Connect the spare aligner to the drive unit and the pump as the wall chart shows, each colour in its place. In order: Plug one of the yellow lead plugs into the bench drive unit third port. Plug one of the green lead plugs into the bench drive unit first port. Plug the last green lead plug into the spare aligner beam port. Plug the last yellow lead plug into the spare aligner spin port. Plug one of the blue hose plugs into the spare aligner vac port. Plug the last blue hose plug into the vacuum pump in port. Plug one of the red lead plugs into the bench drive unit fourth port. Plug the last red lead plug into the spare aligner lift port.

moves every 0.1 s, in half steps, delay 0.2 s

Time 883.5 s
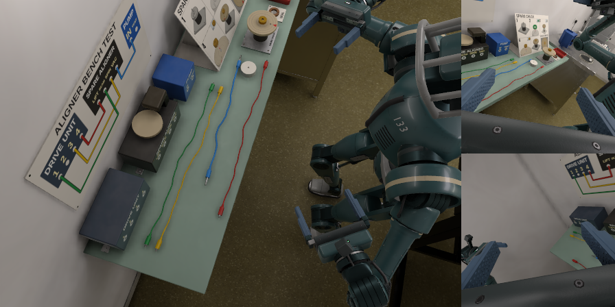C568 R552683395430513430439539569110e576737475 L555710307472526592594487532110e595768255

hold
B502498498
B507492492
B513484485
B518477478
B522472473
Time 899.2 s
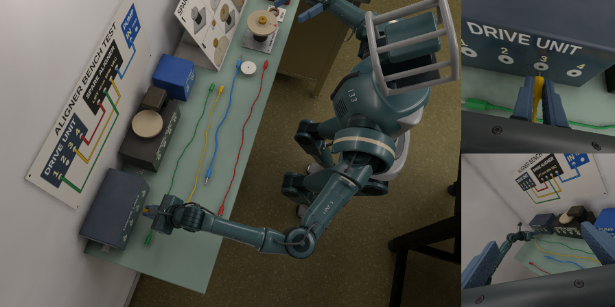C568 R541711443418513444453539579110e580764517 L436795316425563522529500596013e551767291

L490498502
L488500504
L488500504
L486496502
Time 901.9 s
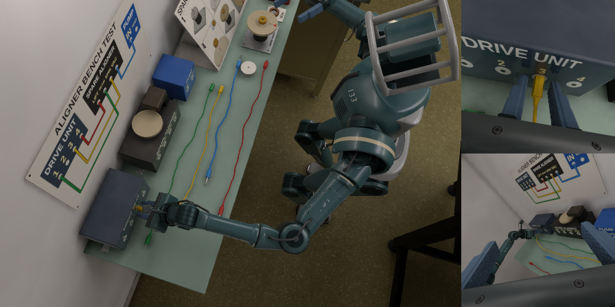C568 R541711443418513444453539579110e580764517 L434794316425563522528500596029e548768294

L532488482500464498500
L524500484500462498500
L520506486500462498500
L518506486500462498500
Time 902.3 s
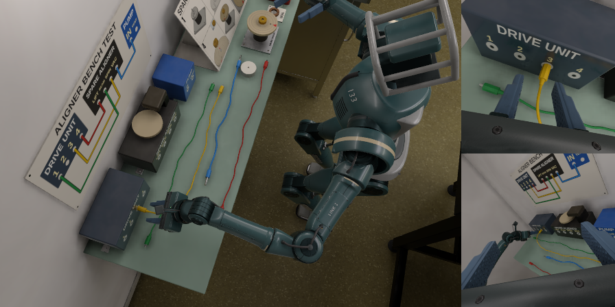C568 R541711443418513444453539579110e580764517 L442788312423563507509500600044e555764287

L518506486500460498500
L520506486500460498500e488500508
L520504486500462498500e488498508
L520504486502462498500
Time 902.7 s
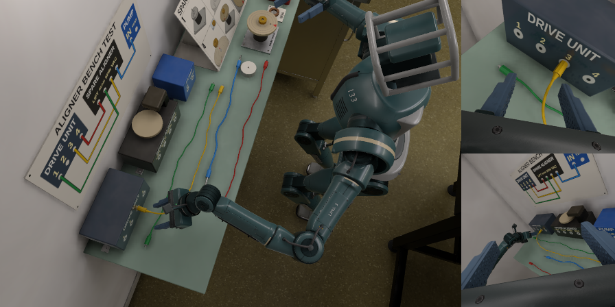C568 R541711443418513444453539579110e580764517 L447789309425565485480500598058e555764287

L522506488502462496500
L520508486500462498500
L512518480500462498500
L500532474500466498500
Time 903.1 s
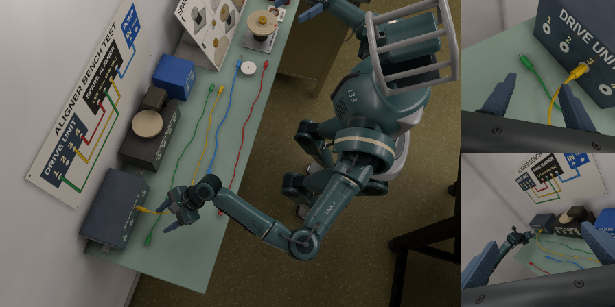C568 R541711443418513444453539579110e580764517 L451791306434566465453500588058e552765290

L486540472500480498500
L480540474500492498500
L486524484500498500500
hold
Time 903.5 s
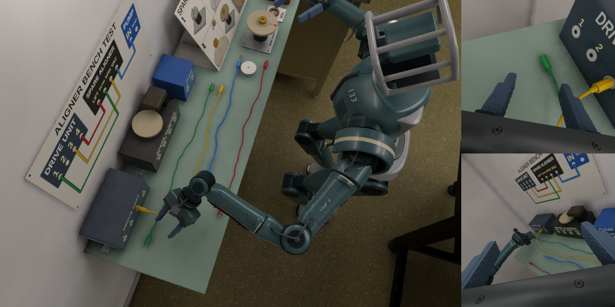C568 R541711443418513444453539579110e580764517 L452796301444567451434500575058e548767294

hold
hold
L486502488
L472506476500498500500
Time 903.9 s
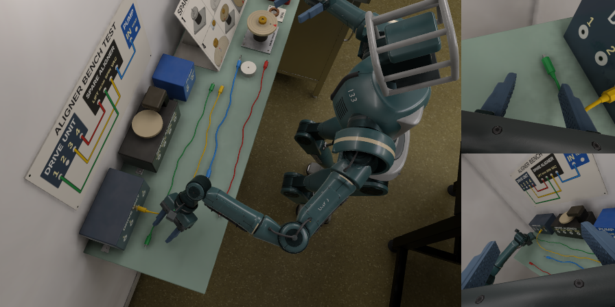C568 R541711443418513444453539579110e580764517 L450799299445567451433500575058e547768294

L464508470500496500500
L462512468
L470518474500498500500
L482524484
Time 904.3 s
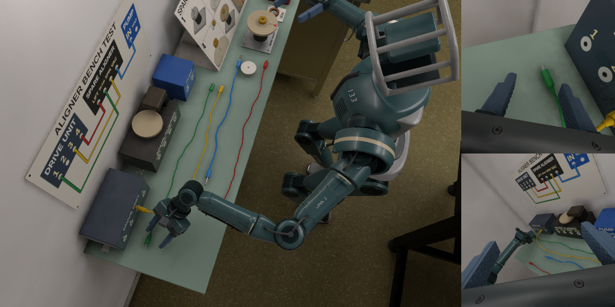C568 R541711443418513444453539579110e580764517 L444801294446567450432500573058e544769297

L492524492
L496520498
L500512498
hold
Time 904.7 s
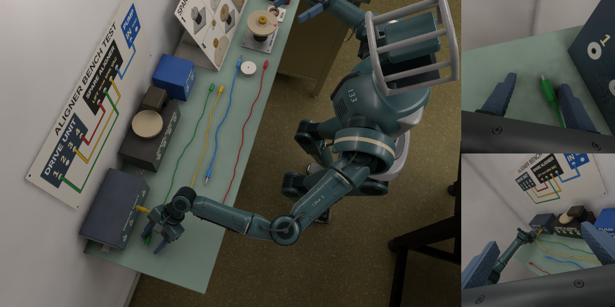C568 R541711443418513444453539579110e580764517 L440806291446567449432500573058e542771300

hold
L500502498500500500460
L500502500500500500460
L500502498500500498460
L500502498500500498460
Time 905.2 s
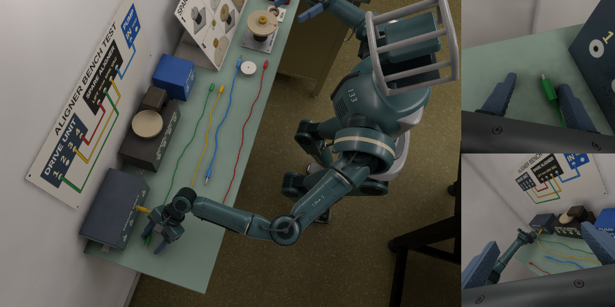C568 R541711443418513444453539579110e580764517 L440806291445567450432499573057e542771300

L500502498500500500461
hold
hold
hold
